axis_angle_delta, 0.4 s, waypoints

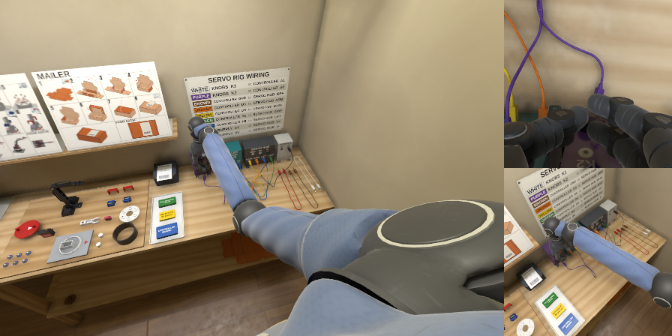R 971 -311 101, 1 0 -100, 32 95 1, 0, tips 0 -11 177, 15 9 179, -15 10 178. Base. Head -34 45. Camera 126 -50 944, 59 -39 -71, -55 -83 0

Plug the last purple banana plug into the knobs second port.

position: 0.4 0.0 0.1; thumb: 0.0 2.3 -1.1; index: 0.0 -1.9 -0.9; middle: 0.0 -1.9 -0.8
head: 0.1 0.0
